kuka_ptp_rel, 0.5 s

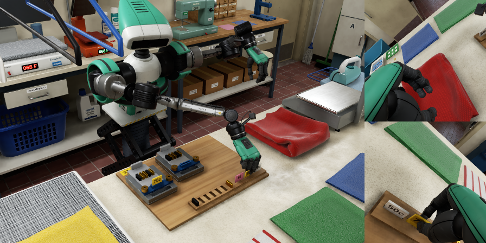R joints 108 0 -113 43 83 -56 55, 721 0 48, 0 1 -100, 100 -7 0, 0, tips 15 41 124, 16 55 125, 7 43 67, -10 40 59, -21 40 54. L joints 107 73 -62 113 82 -93 37, 482 304 264, 1 0 -100, -100 0 -1, 24, tips 15 -28 124, 24 -66 125, 7 -66 125, -10 -40 66, -22 -39 60. Torso joints 214. Base. Camera 1347 -924 870, -64 59 -49, 67 74 2

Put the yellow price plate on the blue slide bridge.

R: PTP_REL {A1 7.10, A2 8.04, A3 2.33, A4 13.42, A5 -0.89, A6 -5.10, A7 3.70}
R: SET_middle({middle_x -0.2, middle_y 1.1, middle_z -3.0})
R: SET_ring({ring_x -0.9, ring_y 1.6, ring_z -1.7})
R: SET_little({little_x -0.5, little_y 1.2, little_z -2.3})
L: PTP_REL {A1 0.03, A2 -0.09, A3 0.00, A4 0.03, A5 -0.03, A6 -0.07, A7 0.08}
